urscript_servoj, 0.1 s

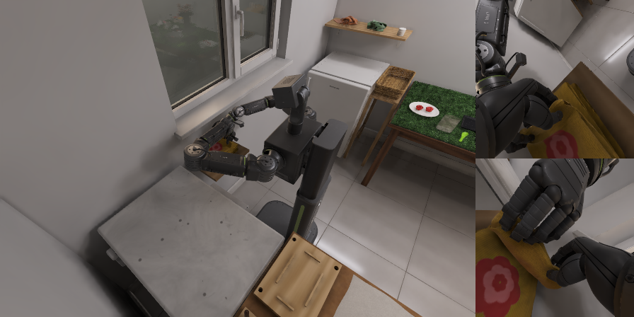R joints 77 40 -86 101 -69 23 126, 538 17 907, 35 45 -82, -1 88 47, 4, tips 12 33 103, 18 49 105, 3 49 105, -11 44 103, -23 45 92. L joints 99 35 -99 121 77 -57 2, 441 20 901, 27 21 -94, -13 97 18, 5, tips 13 -33 102, 18 -50 105, 3 -51 104, -11 -48 103, -23 -48 92. Torso joints 625. Base. Camera -248 799 1843, 43 -54 -72, -80 -60 -3
servoj([1.3472, 0.7066, -1.5053, 1.7601, -1.2025, 0.3931, 2.1930]) # right
rq_move(244) # right
set_thumb([0.012, 0.033, 0.103]) # right
set_index([0.018, 0.049, 0.105]) # right
set_middle([0.003, 0.049, 0.105]) # right
set_ring([-0.011, 0.044, 0.103]) # right
set_little([-0.023, 0.045, 0.092]) # right
servoj([1.7347, 0.6142, -1.7335, 2.1121, 1.3353, -0.9939, 0.0347]) # left
rq_move(240) # left
set_thumb([0.013, -0.033, 0.102]) # left
set_index([0.018, -0.050, 0.105]) # left
set_middle([0.003, -0.051, 0.104]) # left
set_ring([-0.011, -0.048, 0.103]) # left
set_little([-0.023, -0.048, 0.092]) # left
set_torso([0.625])
set_base([0.000, 0.000, 0.0000])

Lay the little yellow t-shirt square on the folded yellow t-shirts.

servoj([1.2335, 0.7411, -1.4067, 1.7388, -1.1008, 0.4290, 2.0320]) # right
rq_move(255) # right
set_thumb([0.014, 0.045, 0.099]) # right
set_index([0.018, 0.041, 0.102]) # right
set_middle([0.003, 0.045, 0.104]) # right
set_ring([-0.010, 0.043, 0.102]) # right
set_little([-0.023, 0.046, 0.092]) # right
servoj([1.7215, 0.5352, -1.7448, 2.0580, 1.3249, -1.0144, 0.0662]) # left
rq_move(255) # left
set_thumb([0.014, -0.040, 0.100]) # left
set_index([0.018, -0.044, 0.103]) # left
set_middle([0.003, -0.049, 0.103]) # left
set_ring([-0.011, -0.047, 0.102]) # left
set_little([-0.023, -0.049, 0.092]) # left
set_base([0.000, 0.000, -0.0003])
